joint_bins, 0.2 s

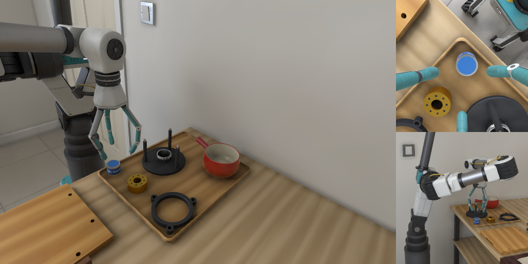R joints 125 31 -93 140 109 -82 -3, 401 -14 105, 1 0 -100, -34 94 -1, 75, tips 0 -42 200, 39 22 200, -39 22 200. Torso joints 184. Camera 955 -234 518, -61 61 -51, 67 74 9

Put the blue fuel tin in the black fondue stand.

127 129 127 132 125 129 130 91 128 129 128 127 127 128 129 127 128 128
